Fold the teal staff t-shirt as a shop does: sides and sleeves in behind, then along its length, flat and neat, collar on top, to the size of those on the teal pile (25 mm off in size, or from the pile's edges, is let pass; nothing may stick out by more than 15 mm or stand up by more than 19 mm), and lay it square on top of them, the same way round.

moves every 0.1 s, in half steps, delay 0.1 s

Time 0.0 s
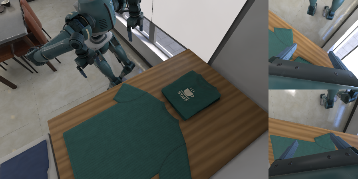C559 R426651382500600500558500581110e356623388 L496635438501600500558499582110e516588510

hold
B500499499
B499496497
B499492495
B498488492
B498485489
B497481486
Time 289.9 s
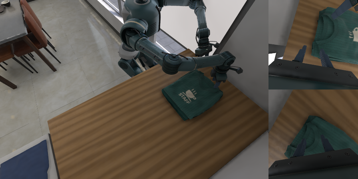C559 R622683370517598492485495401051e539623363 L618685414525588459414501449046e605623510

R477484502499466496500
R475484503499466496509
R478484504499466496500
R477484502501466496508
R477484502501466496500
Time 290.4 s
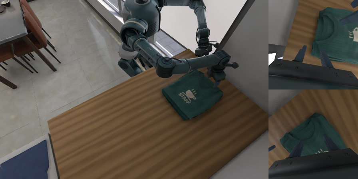C559 R616678371523597497517493402072e530622357 L618685414525588459414501449046e605623510

R475484503499466496509
R478484504499466496500
R478484504501466496508
R478484504501466496500
R475486503499468496509e471490489
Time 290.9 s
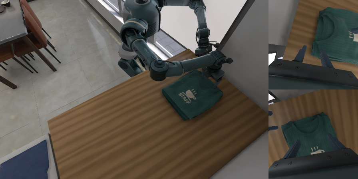C559 R610674371527596505547491412092e522622353 L618685414525588459414501449046e605623510

R475484503499468496500e473490491
R478486504499468496500
R486492503499480498500
hold
R499500498500500500500
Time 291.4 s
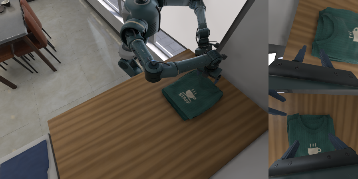C559 R604671372528595511567489427101e516621351 L618685414525588459414501449046e605623510

hold
R495500498500500500500 L498498501500500500508
R464496494496494501500 L492490507501500502500
R427490486494488502503 L486480514501500502512
R408488482493486505500 L481476518
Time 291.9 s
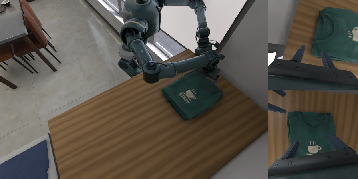C559 R599670371527596510569488429101e513621350 L617684415524588459414500449058e605623511

R408490482493486505500 L482476520503500501508
R411490484493486505500 L483476519
R409488484491486505500 L488472519502498499508
R412490487492486507500 L491472522500498500500
R512500504500502500503 L505504502500500500508
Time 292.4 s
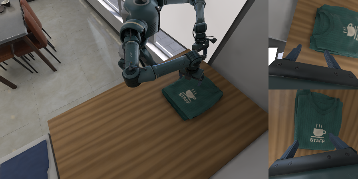C559 R574667366523597506578485439104e491622347 L611678418524589460414500449078e606619514

hold
hold
hold
L507504502
L503502501
R507502502 L497504497
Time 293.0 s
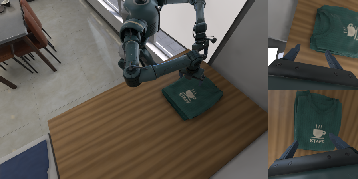C559 R577667367524597506577485438107e492622347 L611678418524589460414501449086e606619514

L493504492
L490502491
L491500493
L495498498
hold
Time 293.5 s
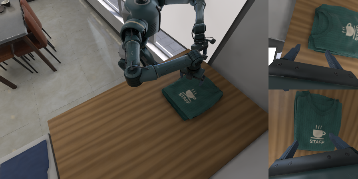C559 R578667367524597506577485438107e492623347 L609679417524589460414500449086e605619512

hold
hold
B494500500
B483501500
B468501500
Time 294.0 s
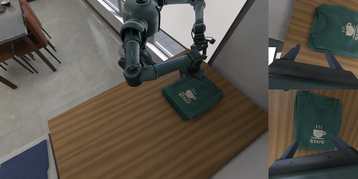C559 R577668367523597506577486438107e491622347 L608679417523589461414500449086e605619512

B455502500
B446502500
B441502500
B440502500
B443502500
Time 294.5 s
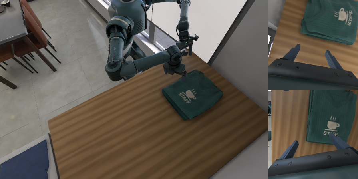C559 R552667378524597506577485438107e469622356 L583679427524589460414500449086e582619521

B451502500
B461501500
B474501500
B488500500
hold
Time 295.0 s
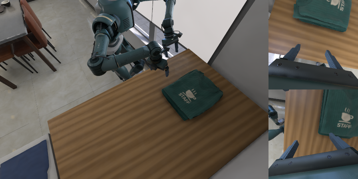C559 R531667386524597506577485438107e446623366 L562679436524589460414501449086e559619531

hold
hold
hold
hold
hold
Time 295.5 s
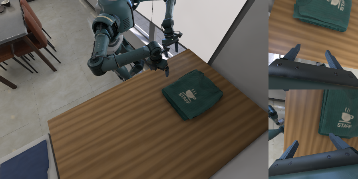C559 R531667386524597506577485438107e445622366 L562679436524589460414500449086e559619531

hold
hold
hold
hold
hold
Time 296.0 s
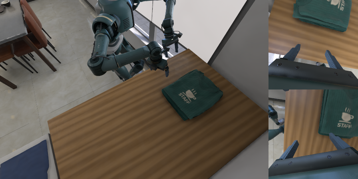C559 R531667386524597506577485438107e445622366 L562679436524589460414500449086e559619531

hold
hold
hold
hold
hold
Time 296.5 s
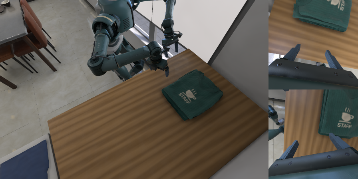C559 R531667386524597506577485438107e445622366 L562679436524589460414500449086e559619531

done
